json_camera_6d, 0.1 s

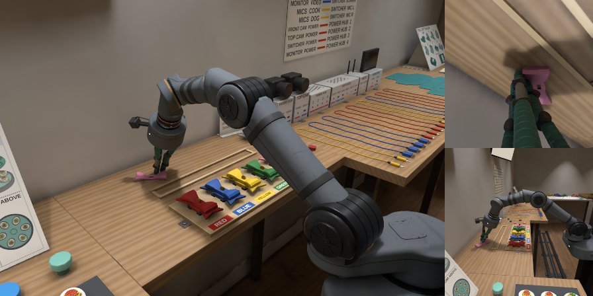R -193 62 1056, -26 67 70, 53 70 -47, 8. Base. Camera 1383, 0 -91 -43
{"arm": {"position": [-0.193, 0.062, 1.056], "rotation": [0.806, -0.252, 0.535, 0.533, 0.702, -0.473], "gripper": 0.008}, "base": [0.000, 0.000, 0.000]}

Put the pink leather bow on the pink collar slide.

{"arm": {"position": [-0.195, 0.054, 1.055], "rotation": [0.806, -0.252, 0.536, 0.534, 0.701, -0.473], "gripper": 0.009}, "base": [0.000, 0.000, 0.000]}
